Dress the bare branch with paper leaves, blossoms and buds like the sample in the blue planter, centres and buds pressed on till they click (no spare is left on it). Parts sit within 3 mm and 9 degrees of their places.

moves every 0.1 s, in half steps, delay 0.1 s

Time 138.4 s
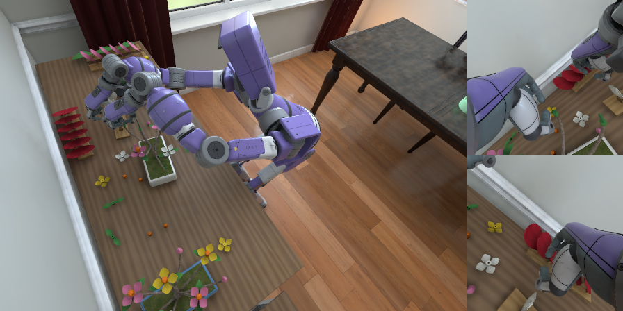C556 R390689413496600496424495435009t517530606i517565608m506543574r490540566e455682474 L419668388491600503593508537009t517469606i518436608m507456574r490459566e501655356

L485516401516468503500
L489526394514468503500
L495534395511470504500
L499538396509470506500e525522448
L503542394509468504500e526524452
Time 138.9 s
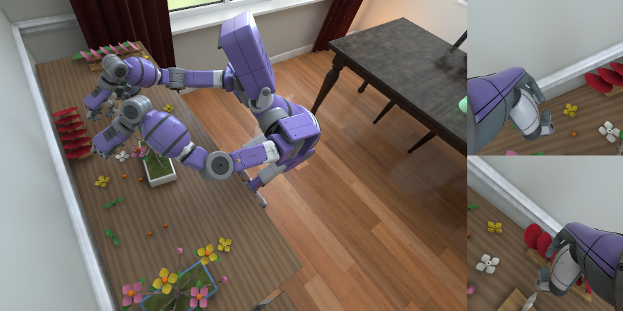C556 R390689413496600496424495435009t517530606i517565608m506543574r490540566e455682474 L416674361485598513578504562009t517470606i518436608m507456574r490459566e505660346

L506544399509470504500e525530458
L508550400509468506500
L512552402509468506500
L515554405507468507500
L518560410507468507500
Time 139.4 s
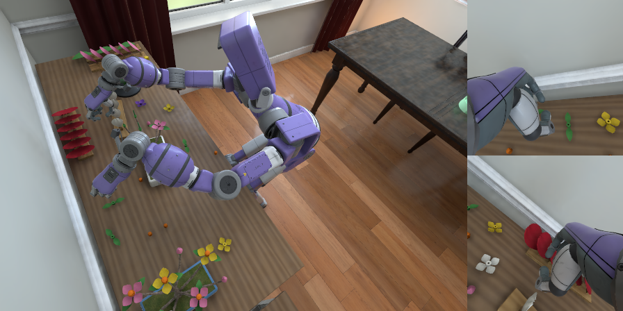C556 R390689413496600496424495435009t517530606i517565608m506543574r490540566e454682474 L418687334476596516557501582009t517470606i518436608m507456574r490459566e512669334

L520566410507466507500
L518568420507466507500e528534475
L519574426506464509500e529536477
L518578440506466509500
L517578457504468509500
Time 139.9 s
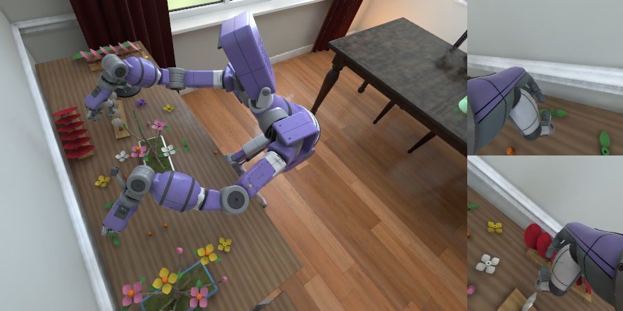C556 R390689413496600496424495435009t517530606i517565608m506543574r490540566e454682474 L423706312464592512527498596009t517470606i518436608m507456574r490459566e520679326

L511566474502472509500
L507550487503480507500
L501526496501490504500
L500510500
hold
